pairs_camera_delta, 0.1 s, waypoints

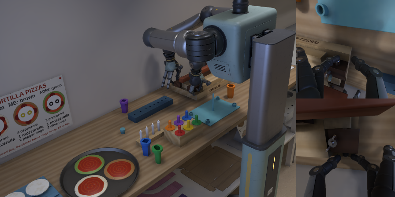R 175 -120 2071, 22 83 52, -69 51 -52, 24, tips 0 -21 145, 23 95 135, 0 20 146, -23 96 135. L 293 -42 1922, 12 67 73, -70 58 -41, 28, tips 0 23 145, 23 -101 131, 0 -22 147, -23 -102 129. Base. Camera 949, -8 -88 -47

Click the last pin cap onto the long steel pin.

R: position x=-10 y=+0 z=+2 rotation rx=-5.4 ry=-3.6 rz=+0.5 grip=+1 thumb thumb_x=+0 thumb_y=+0 thumb_z=+0 index index_x=+0 index_y=+7 index_z=-5 middle middle_x=+0 middle_y=+1 middle_z=+0 ring ring_x=+0 ring_y=+7 ring_z=-5 | L: position x=-1 y=+0 z=+0 rotation rx=-0.3 ry=+0.4 rz=-0.1 grip=+1 thumb thumb_x=+0 thumb_y=+0 thumb_z=+0 index index_x=+0 index_y=-2 index_z=-2 middle middle_x=+0 middle_y=-1 middle_z=+1 ring ring_x=+0 ring_y=+0 ring_z=+0 | base forward=+0 left=+0 turn_left=+0.0
